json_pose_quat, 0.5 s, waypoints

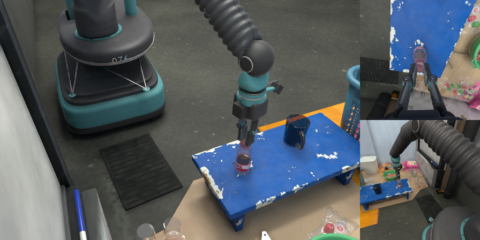R 717 267 259, 1 0 -100, 96 30 1, 14. Camera 1245 -101 836, -73 25 -63, 35 93 -3
{"arm": {"position": [0.717, 0.267, 0.259], "rotation": [0.003, 0.594, 0.805, 0.002], "gripper": 0.014}}

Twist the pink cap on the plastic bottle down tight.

{"arm": {"position": [0.711, 0.264, 0.232], "rotation": [0.000, 0.595, 0.804, 0.000]}}
